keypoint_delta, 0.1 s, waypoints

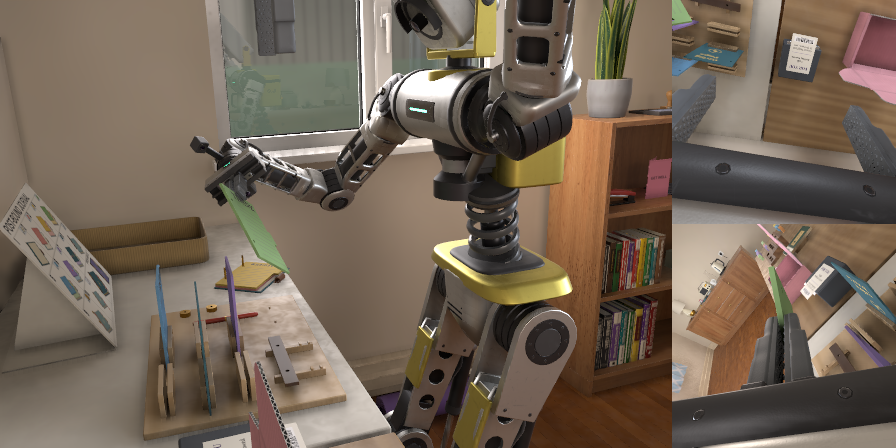R -182 218 973, 18 18 -97, -83 56 -4, 4. L -65 -22 648, 0 100 0, 26 0 -97, 110. Base. Camera 504, -1 27 96, 100 4 0

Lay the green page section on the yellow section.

R501513535484486495493484497 L500500501500499499500500499 B500500500
